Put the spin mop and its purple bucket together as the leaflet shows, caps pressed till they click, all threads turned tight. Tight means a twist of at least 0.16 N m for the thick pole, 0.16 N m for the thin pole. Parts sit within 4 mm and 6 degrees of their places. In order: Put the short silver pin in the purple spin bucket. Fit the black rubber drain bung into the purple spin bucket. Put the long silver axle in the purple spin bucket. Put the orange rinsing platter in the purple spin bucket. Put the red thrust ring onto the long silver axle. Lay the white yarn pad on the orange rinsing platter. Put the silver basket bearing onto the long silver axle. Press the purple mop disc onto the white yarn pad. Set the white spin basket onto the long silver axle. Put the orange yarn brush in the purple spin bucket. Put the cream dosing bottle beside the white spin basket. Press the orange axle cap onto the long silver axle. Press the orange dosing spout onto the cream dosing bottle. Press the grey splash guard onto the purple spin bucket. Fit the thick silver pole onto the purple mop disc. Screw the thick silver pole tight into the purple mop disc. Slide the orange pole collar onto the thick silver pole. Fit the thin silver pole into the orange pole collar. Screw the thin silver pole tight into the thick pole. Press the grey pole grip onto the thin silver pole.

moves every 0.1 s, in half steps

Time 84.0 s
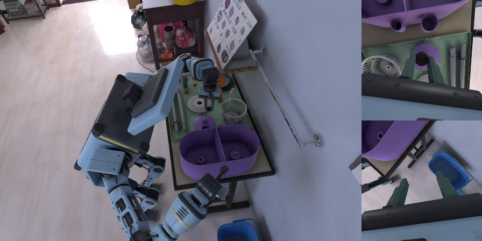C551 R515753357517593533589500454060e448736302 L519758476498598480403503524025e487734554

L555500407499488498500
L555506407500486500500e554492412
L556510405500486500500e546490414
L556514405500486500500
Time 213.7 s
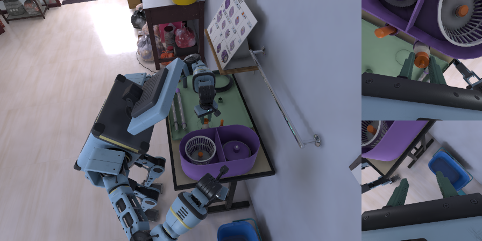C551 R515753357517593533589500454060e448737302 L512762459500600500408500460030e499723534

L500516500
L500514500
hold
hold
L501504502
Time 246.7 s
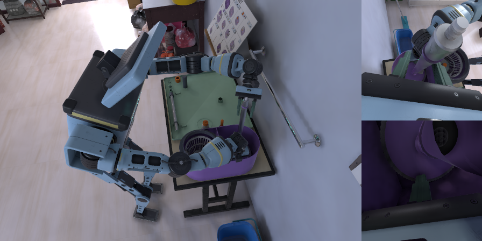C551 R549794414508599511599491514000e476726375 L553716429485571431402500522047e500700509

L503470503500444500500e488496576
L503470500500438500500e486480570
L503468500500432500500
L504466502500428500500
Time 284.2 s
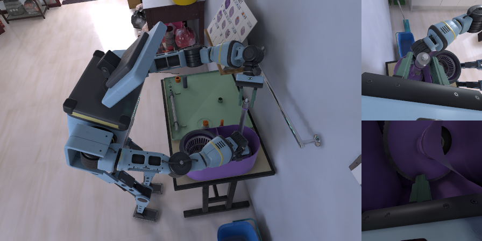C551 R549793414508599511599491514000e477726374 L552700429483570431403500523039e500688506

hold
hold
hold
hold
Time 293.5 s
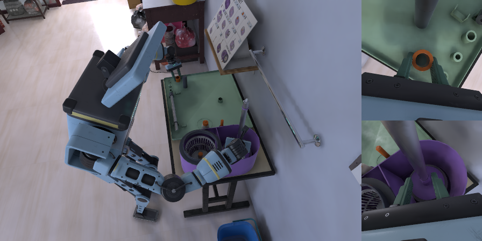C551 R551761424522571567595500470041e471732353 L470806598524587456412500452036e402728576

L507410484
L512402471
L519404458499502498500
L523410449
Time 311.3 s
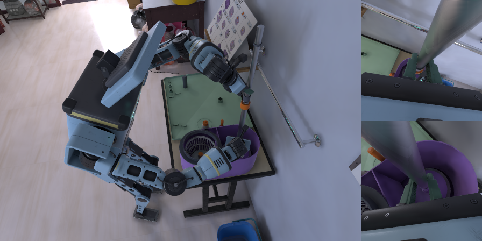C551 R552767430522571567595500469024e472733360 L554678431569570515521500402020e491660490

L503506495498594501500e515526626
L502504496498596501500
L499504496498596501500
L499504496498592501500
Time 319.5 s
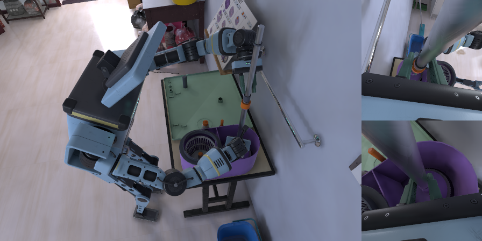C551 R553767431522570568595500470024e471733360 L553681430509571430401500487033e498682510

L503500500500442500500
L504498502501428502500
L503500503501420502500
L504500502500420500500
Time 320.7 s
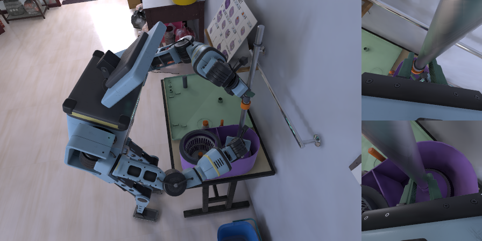C551 R553767431522570568595500470024e472734360 L554681432563571532545500410033e492664487

L497502505501438502500
L497500503500462500500
hold
L498500501500498500500
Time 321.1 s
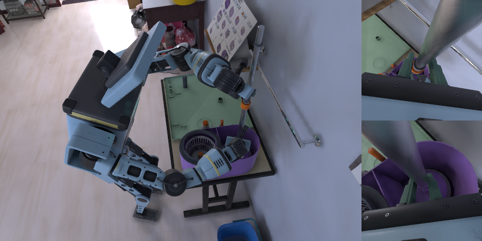C551 R553767431522570568595500470024e471733360 L554681433554571545564500423033e488664473

hold
L502502499500500500467
L502502499
hold
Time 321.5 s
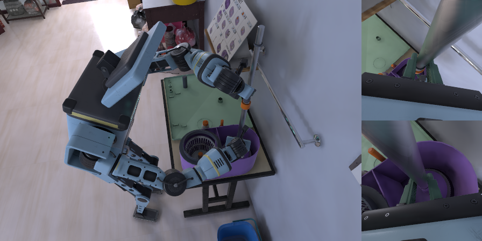C551 R553767431522570568595500470024e471733360 L554681433554571546565500424020e488664473

hold
L500500500500506500500
L502500499500528500500
L503502497500550500500e520492583
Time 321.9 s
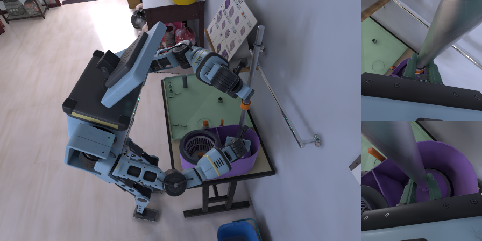C551 R553767430522570568595500470024e471733360 L554681432560571538553500415020e490664477

L503502500498564501500
L503502497498578501500
L503502495498590501500
L502502496498594501500e512530613
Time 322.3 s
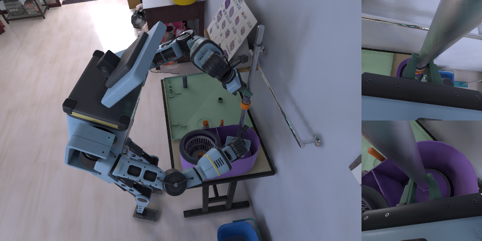C551 R553767431521571568595500470024e472733360 L554682431571571497495500400020e494666500

L499500496498594501500
L499500496498592501500
L496500495500590500500
L497500497500586500500e501540541
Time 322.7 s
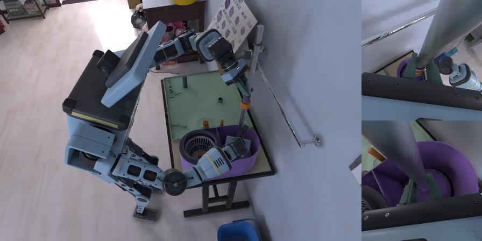C551 R552767431522571567595500470024e472733360 L554682430553571453433500425020e495675518

L497500497498584501500
L497500500498582501500
L496500498500582500500
L496500498500574500500
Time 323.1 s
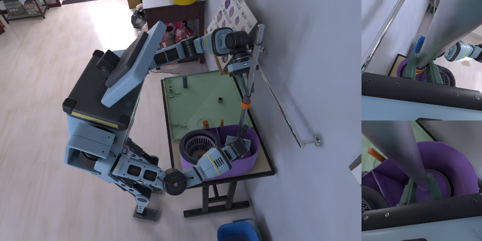C551 R553767431522571567595500470024e472733360 L553682430516571431403500477020e497682517

L496500498498560501500
L497500500500550500500
L497500500500548500500
L497502500500538500500
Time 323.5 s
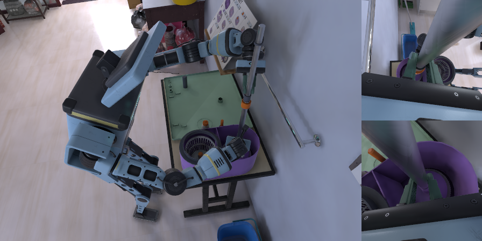C551 R553767431521570568595500470024e472733360 L552682430489571430401500516020e498680503

L499502498500518500500
L500502500500504500513
hold
hold
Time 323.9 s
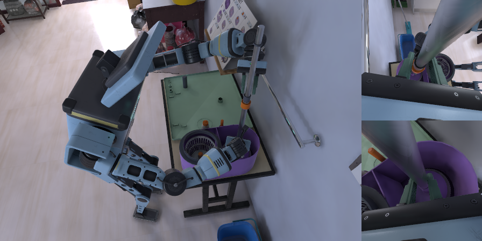C551 R553767431522570568595500470024e471733360 L552682430486571431402500520033e498678498

hold
L503498500500490500500
L503498500500472500500
L504498502500458500500
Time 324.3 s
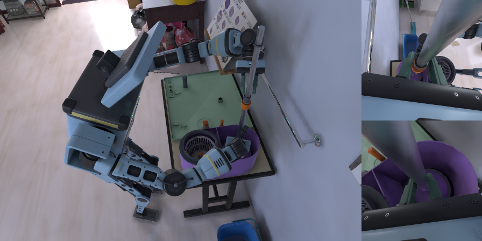C551 R553767430521570568595500470024e471733360 L552682430496571430400500507033e498680503

L503498503498454501500
L501498502498452501500
L503498500501442502500
L504498502501428502500e487482547
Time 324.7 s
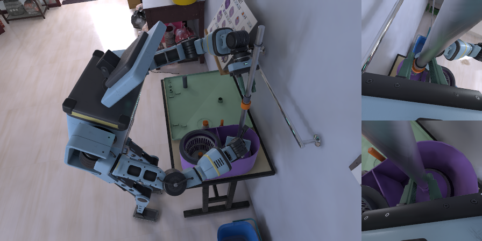C551 R553767430521570568595500470024e471733360 L553682430524571434406500466033e497683516

L504498502500420500500
L503500503500420500500
L504502502501420502500
L504500502500416503500
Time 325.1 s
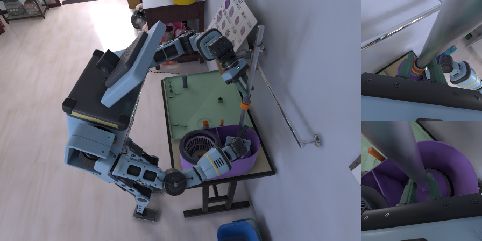C551 R553767431522570568595500470024e471733360 L554682431558571460443500418033e495676519

L503500503501408502500
L501500504501402502500
L502502506501396502500
L500502506501396502500
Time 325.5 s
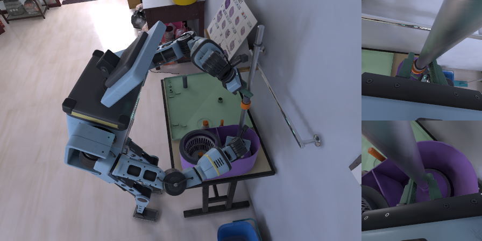C551 R553767431522570568595500470024e471733360 L555682432570571509514500401033e495667500

L497502505503410500500e479478379
L497502505501426502500e472480395
L498502504501436502500e466486398
L497500503500460500500
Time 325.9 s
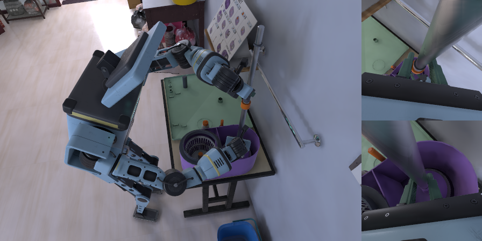C551 R553767431522570568595500470024e472733360 L554682433555571544562500422033e489663476

L497500500500486500500
hold
L501500502500500500500
hold
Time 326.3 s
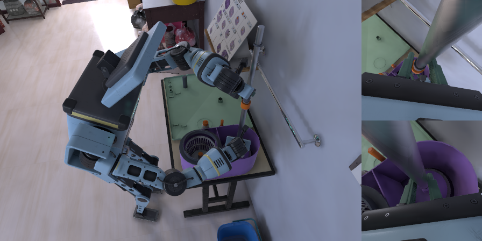C551 R553767431522570568595500470024e472733360 L554681433554571545565500424033e488663473

L500502497500500500467
hold
hold
hold
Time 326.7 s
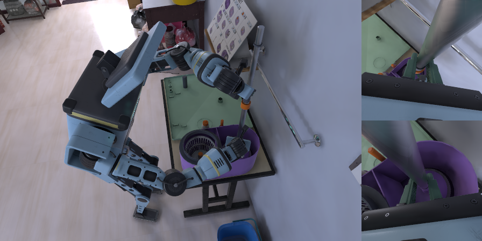C551 R552767430522570568595500470024e472733360 L554682433554571545564500424020e488663473

L501500502500504500500
L502502499500524500500e510492543
L503502497500548500500
L504504499499564498500
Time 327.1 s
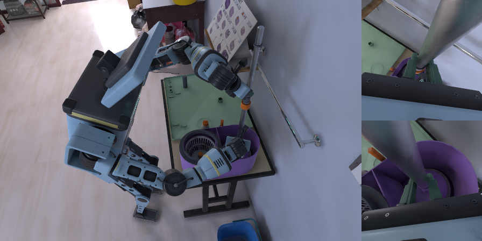C551 R552767430522570568595500470024e472733360 L554682432563571531544500410020e490662481

L504504499499578498500e520502614
L503502495500588500500
L502502496500592500500
L502502496500594500500
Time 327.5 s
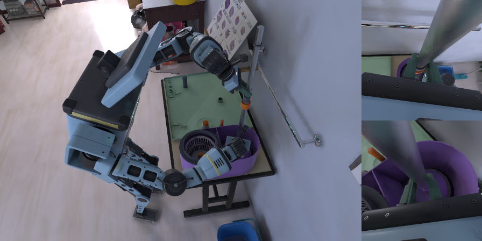C551 R553767431522570568595500470024e472733360 L554682431569571486480500402020e494665506

L499502496498592501500e504544586
L499502496500590500500
L497502497500586500500
L497500497500582500500
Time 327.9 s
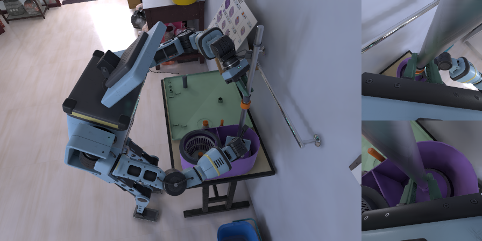C551 R553767431522570568595500470024e472733360 L554682430546571447424500435020e495675521

L499500498500578500500
L499500498500578500500
L496500498500574500500
L496502498500564500500
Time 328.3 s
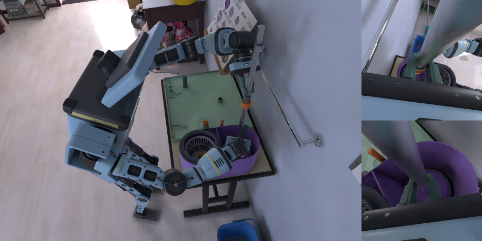C551 R553767431522570568595500469024e472733360 L553682430510571430401500486020e497682515

L496502498500552500500
L497502500500546500500
L497502500500542500500
L499502498500526500500
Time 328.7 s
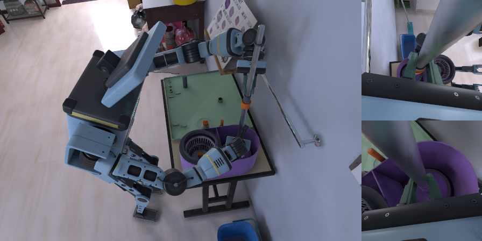C551 R553767431522570568595500469024e472733360 L552682430487571431402500519020e498679501

L500502500500508500513
L501502502
hold
hold
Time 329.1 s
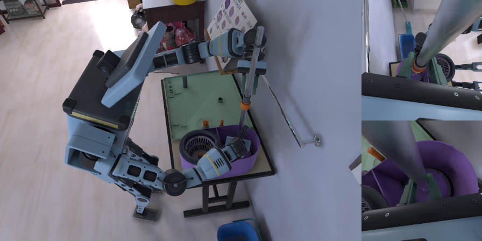C551 R553768430522570568595500470024e472733360 L552682430486571431402500520033e498678499

L502500499500494500500
L503498500500478500500
L504498502500462500500
L503498503500454500500e498512569
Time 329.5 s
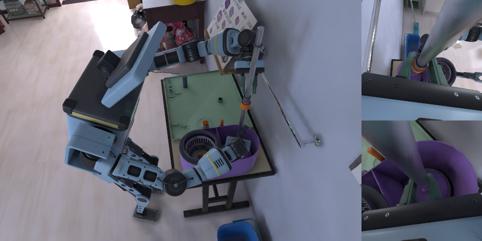C551 R553768430522571567595500470024e472733360 L553682430500571430400500500033e498681506

L501496502498452501500
L501496502498446501500e489492559
L503500500501434502500
L504500502501426502500
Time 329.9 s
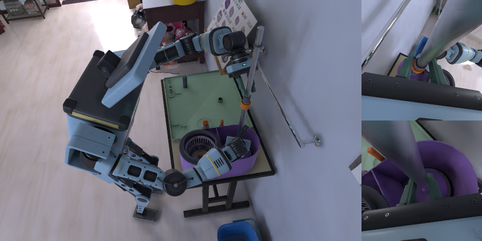C551 R553768430522571567595500470024e472733360 L553682430531571437410500456033e496679519

L504500502500422500500
L503500503500420500500e487452498
L503500503500418500500e487438475
L503500503501414502500
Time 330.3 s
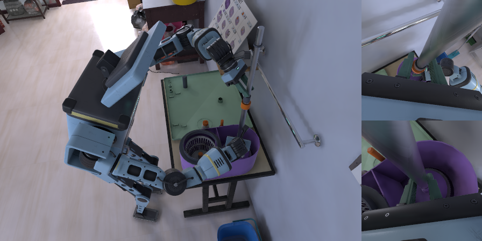C551 R553768431522571567595500470024e472733360 L554682431562571466451501413033e493669519

L501502504500408503500
L501500504498400501500e490452398
L501502507501394502500
L500500506503404500500
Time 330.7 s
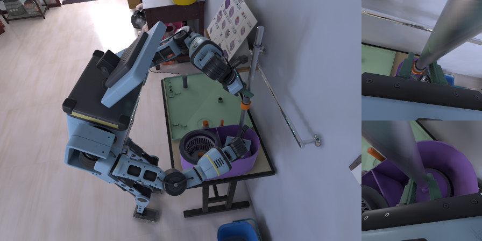C551 R553768431522571567595500470024e472733360 L555682432569571516523500403033e491660498

L497502503501420502500
L497502505501430502500
L495502504501446502500
L497502500500472500500
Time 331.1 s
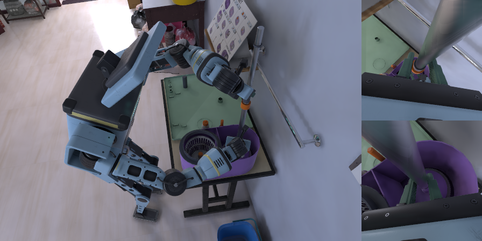C551 R553768430522570568595500470024e472733360 L554682433554571545564500423033e488661474

hold
L500500503
hold
L500500500500502500467
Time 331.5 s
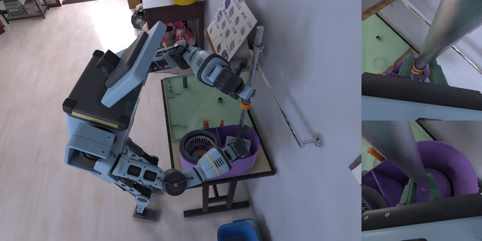C551 R553768431522571567595500470024e472733360 L554682433554571546565500424033e487662473

hold
L500500500500500500500
hold
L502500499500512500500e503490519
